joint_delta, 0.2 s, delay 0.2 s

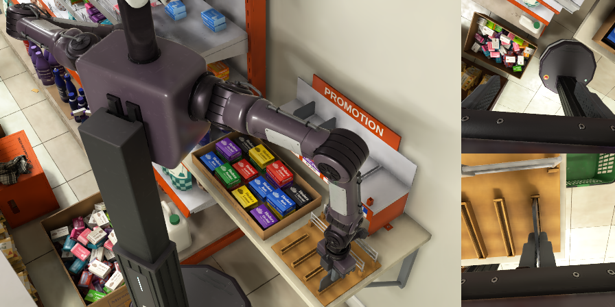R joints 51 103 -128 102 -14 -4 107, 93 -529 884, 0 0 -100, -41 -91 0, 4. L joints 104 85 -127 140 -74 -17 142, 260 290 1058, 0 0 -100, 0 -100 0, 110. Torso joints 923. Base. Camera -718 -750 2240, 58 39 -72, 52 -86 -5

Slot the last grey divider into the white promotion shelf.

R498524518517482499490497 L500501500500500500499500
